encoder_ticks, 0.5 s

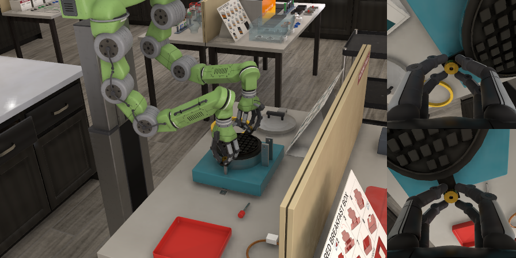R joints -16 -4 27 93 114 155 147, 445 -94 142, 0 0 -100, 96 -29 0, 12, tips 18 -14 147, 18 14 146, -18 14 146, -18 -14 146. L joints -4 -31 77 55 135 126 -161, 445 170 142, 0 0 -100, -51 -86 0, 12, tips 18 14 147, 18 -14 147, -18 -15 147, -18 14 147. Torso joints 839. Base. Camera 1061 -1465 1092, -42 77 -48, 89 44 -7
1868,2004,2350,3103,3349,3807,3723,12,18,-14,147,18,14,146,-18,14,146,-18,-14,146,1999,1693,2925,2678,3586,3487,211,12,18,14,147,18,-14,147,-18,-15,147,-18,14,147,839,0,0,2048

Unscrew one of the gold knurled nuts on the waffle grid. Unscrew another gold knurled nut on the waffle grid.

1867,2002,2342,3114,3354,3799,3739,4,18,-9,147,18,10,146,-18,9,146,-18,-9,146,1999,1688,2922,2686,3591,3479,207,2,18,8,147,18,-9,147,-18,-9,147,-18,8,147,839,0,0,2048
